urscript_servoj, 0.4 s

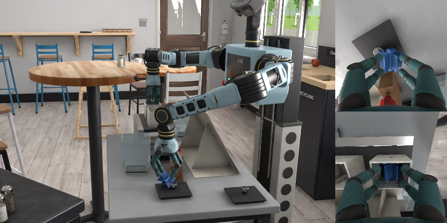R joints 75 61 -69 117 86 -99 154, 428 -237 223, 2 0 -100, -18 -98 -1, 41, tips 19 -29 131, 19 28 131, -19 28 131, -19 -28 131. L joints 88 41 -111 86 -90 68 9, 512 213 69, -1 0 -100, 80 -60 -1, 33, tips 18 24 131, 19 -25 131, -19 -25 131, -19 25 131. Torso joints 674. Base. Camera 925 1404 633, -32 -91 -26, -94 33 1
servoj([1.3063, 1.0706, -1.1989, 2.0446, 1.5037, -1.7358, 2.6919]) # right
rq_move(162) # right
set_thumb([0.019, -0.029, 0.131]) # right
set_index([0.019, 0.028, 0.131]) # right
set_middle([-0.019, 0.028, 0.131]) # right
set_ring([-0.019, -0.028, 0.131]) # right
servoj([1.5383, 0.7123, -1.9340, 1.5062, -1.5681, 1.1898, 0.1557]) # left
rq_move(180) # left
set_thumb([0.018, 0.024, 0.131]) # left
set_index([0.019, -0.025, 0.131]) # left
set_middle([-0.019, -0.025, 0.131]) # left
set_ring([-0.019, 0.025, 0.131]) # left
set_torso([0.674])
set_base([0.000, 0.000, 0.0000])

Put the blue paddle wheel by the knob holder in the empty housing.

servoj([1.3702, 1.0246, -1.1613, 1.9444, 1.5494, -1.8184, 2.3654]) # right
rq_move(158) # right
set_thumb([0.019, -0.028, 0.131]) # right
set_index([0.019, 0.029, 0.132]) # right
set_middle([-0.019, 0.029, 0.131]) # right
set_ring([-0.019, -0.030, 0.132]) # right
servoj([1.6227, 0.7319, -1.8953, 1.5735, -1.5277, 1.2858, 0.2485]) # left
rq_move(255) # left
set_thumb([0.018, -0.006, 0.117]) # left
set_index([0.019, 0.019, 0.107]) # left
set_middle([-0.019, 0.019, 0.106]) # left
set_ring([-0.019, -0.018, 0.107]) # left
set_base([0.000, 0.000, 0.0001])
